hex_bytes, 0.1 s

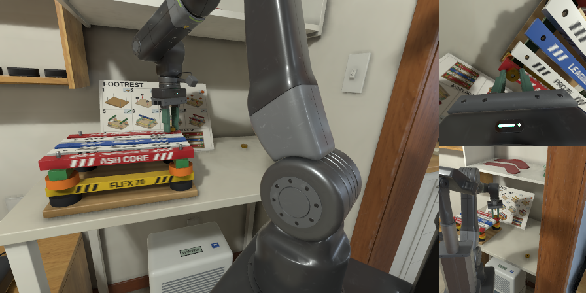R -149 152 661, 0 100 0, -46 0 -89, 29. Base. Camera 286, 1 30 95, 100 -4 0

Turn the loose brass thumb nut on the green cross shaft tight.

800800800800800800999800800800
